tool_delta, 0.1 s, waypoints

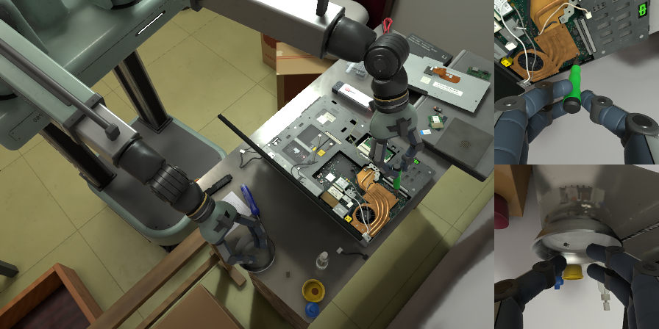R -60 792 220, 61 71 -36, 50 1 87, 20, tips 0 -19 146, 12 18 147, -12 18 147. L 248 694 360, 23 88 -42, 96 -12 27, 7, tips 0 11 145, 12 -12 146, -12 -13 146. Camera 828, -8 87 48, 100 10 0

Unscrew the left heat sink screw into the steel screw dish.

R500500500t500500500i500500500m500500500 L503497505484498448493t500485493i500507498m500516492
